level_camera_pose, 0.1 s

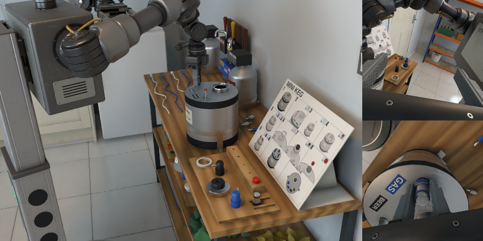R 35 604 1546, -1 100 0, 36 0 93, 24. L -253 346 1614, 47 11 -87, -87 -7 -48, 110. Camera 833, -2 45 89, 100 5 0
R509651637499600500536500593024 L437587654547511413413493452110

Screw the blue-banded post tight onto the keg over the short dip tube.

R509651637500600501566500575000
